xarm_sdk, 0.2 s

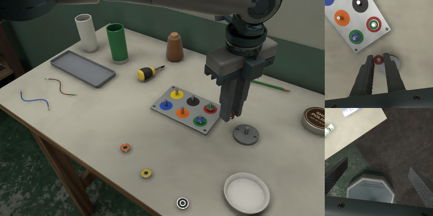R 711 3 1017, 0 0 -100, 0 -100 0, 128. L 677 558 857, -1 0 -100, 97 26 -1, 21. Camera 453 177 1293, 13 70 -70, 97 -23 -5
right.set_servo_cartesian([711.0, 3.3, 1016.7, 179.9, 0.1, 0.0])
right.set_gripper_position(850)
left.set_servo_cartesian([677.4, 558.0, 856.7, -179.6, 0.0, 105.1])
left.set_gripper_position(138)

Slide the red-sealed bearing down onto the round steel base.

right.set_servo_cartesian([710.9, 3.0, 1016.6, 179.9, 0.1, -0.1])
left.set_servo_cartesian([706.0, 530.3, 850.0, -179.9, 0.0, 105.1])
left.set_gripper_position(0)
